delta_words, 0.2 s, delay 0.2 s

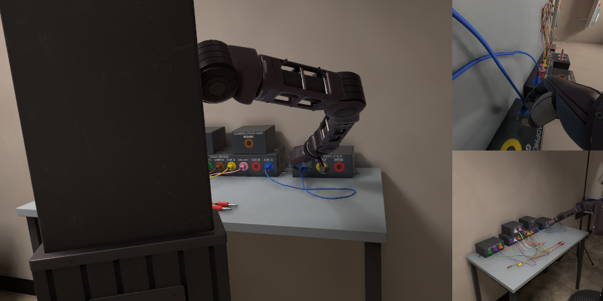R 228 320 1223, 28 63 73, -94 0 35, 14, tips 12 21 105, 12 58 105, 6 36 62, -8 33 56, -18 33 50. Base. Camera 363, -2 19 98, 100 8 0

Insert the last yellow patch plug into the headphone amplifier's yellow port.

R left 8 up 12 near 10 ccw 1 open 1t500499500i500501500m500500500r500500500l500500500 B500500500
